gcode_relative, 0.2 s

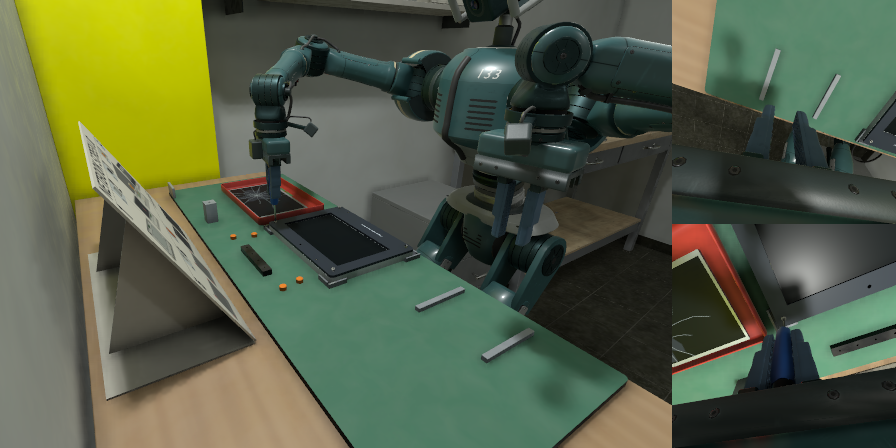R 524 -121 106, 0 0 -100, 8 100 0, 17. L 374 360 182, 0 0 -100, 21 -98 0, 22. Base. Camera 793 647 392, -44 -80 -41, -88 48 2

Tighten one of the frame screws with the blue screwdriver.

T1 G91 G1 X0.1 Y0.0 Z0.0 A0.2 B0.4 C-22.9 S0.3
